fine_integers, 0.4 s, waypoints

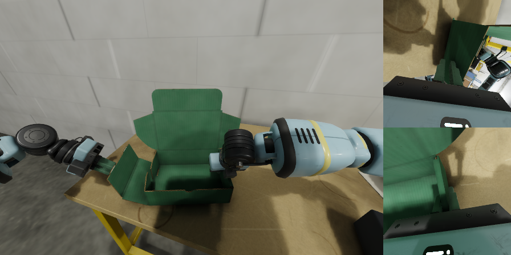R 583 -111 806, 45 1 -89, 4 -100 1, 9. L 533 237 858, 4 -78 -62, 3 -62 78, 12. Base. Camera 244 0 1196, 86 0 -51, 0 -100 0
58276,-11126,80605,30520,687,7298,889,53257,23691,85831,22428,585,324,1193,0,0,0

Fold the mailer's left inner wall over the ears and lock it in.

58163,-10906,80321,30522,1054,7298,0,53440,22386,87063,22690,584,333,1206,2,1,-2
